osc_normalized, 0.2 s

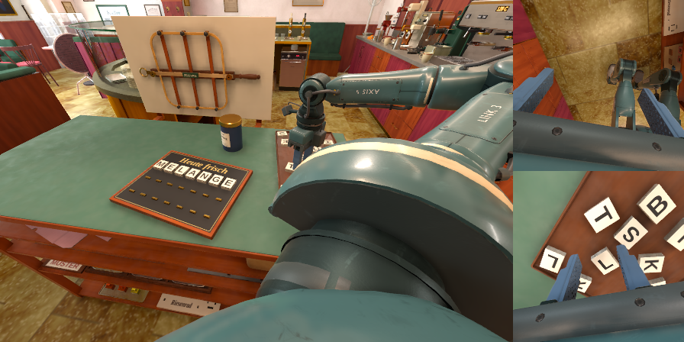R 229 -521 62, 0 1 -100, -12 -99 -1, 47. L 309 349 190, 0 0 -100, 0 -100 0, 110. Base. Head -55 40. Camera 78 -70 412, 44 -63 -64, -82 -57 0

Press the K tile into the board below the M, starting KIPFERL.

[-0.195, -0.216, -0.013, 0.004, -0.003, -0.120, 0.15, 0.000, 0.000, 0.000, 0.000, 0.000, 0.000, -1.00, 0.000, 0.000, 0.000, 0.000, 0.000]
